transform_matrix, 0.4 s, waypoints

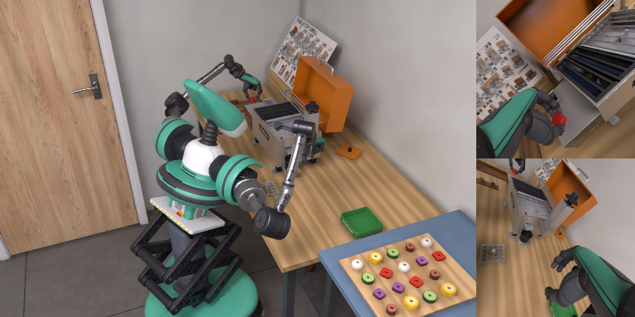R 307 -367 272, 0 0 -100, 94 33 0, 38, tips 15 20 124, 24 73 125, 6 73 125, -10 40 66, -21 39 60. L 607 219 196, -1 -2 -100, -82 57 0, 18, tips 15 -29 124, 24 -62 125, 6 -63 125, -10 -42 56, -22 -42 51. Base. Camera -807 -1211 1265, 55 60 -58, 72 -69 -4
right matrix: -0.334 0.942 0.001 0.307 0.942 0.334 0.002 -0.367 0.002 0.001 -1.000 0.272; gripper: 0.038; thumb: 0.015 0.020 0.124; index: 0.024 0.073 0.125; middle: 0.006 0.073 0.125; ring: -0.010 0.040 0.066; little: -0.021 0.039 0.060
left matrix: -0.569 -0.822 -0.012 0.607 -0.822 0.569 -0.023 0.219 0.026 -0.003 -1.000 0.196; gripper: 0.018; thumb: 0.015 -0.029 0.124; index: 0.024 -0.062 0.125; middle: 0.006 -0.063 0.125; ring: -0.010 -0.042 0.056; little: -0.022 -0.042 0.051
base: 0.000 0.000 0.000

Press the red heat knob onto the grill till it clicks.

right matrix: -0.334 0.943 0.001 0.307 0.943 0.334 0.002 -0.367 0.001 0.002 -1.000 0.272; ring: -0.010 0.041 0.066; little: -0.022 0.039 0.060
left matrix: -0.569 -0.822 -0.012 0.607 -0.822 0.569 -0.026 0.219 0.028 -0.005 -1.000 0.185; gripper: 0.004; thumb: 0.020 -0.066 0.106; index: 0.021 -0.042 0.117; middle: 0.005 -0.045 0.116; ring: -0.011 -0.043 0.056
